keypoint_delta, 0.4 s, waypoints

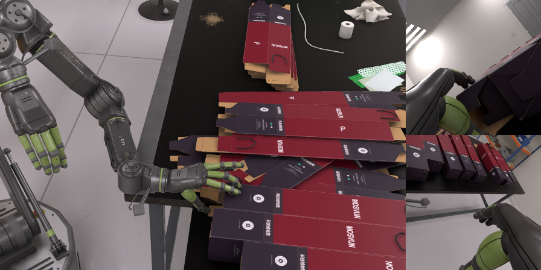R -291 713 770, 0 100 0, 64 0 -77, 96, tips 15 -12 123, 21 106 124, 4 106 125, -13 107 122, -28 104 102. L 75 936 842, 77 64 -5, -64 77 2, 92, tips 14 4 124, 24 -102 125, 4 -104 126, -18 -144 98, -31 -112 97. Camera 1768, 2 65 76, 100 -4 0

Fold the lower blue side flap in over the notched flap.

R501500500 L502509501505494503497500501t505506499i500509502m500506501r500500500l499500500
